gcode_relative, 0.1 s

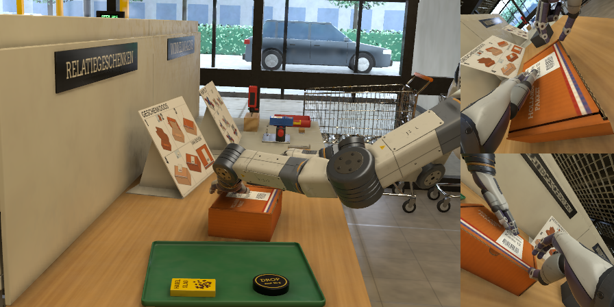R 570 -104 104, 58 -9 -81, 82 6 57, 26, tips 15 26 125, 23 67 125, 6 67 125, -10 40 66, -22 39 60. L 661 58 44, 6 -16 -99, -31 93 -17, 30, tips 55 -104 74, 26 -143 97, 5 -155 100, -17 -144 99, -40 -121 88. Base. Camera 281 1493 538, 26 -94 -22, -96 -27 3

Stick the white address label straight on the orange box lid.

T1 G91 G1 X0.0 Y0.0 Z0.0 A0.0 B0.0 C0.0 S25.9
T2 G91 G1 X0.0 Y0.0 Z0.0 A0.0 B0.0 C0.0 S15.4
T2 M100 (ring) 0.1 1.2 1.3
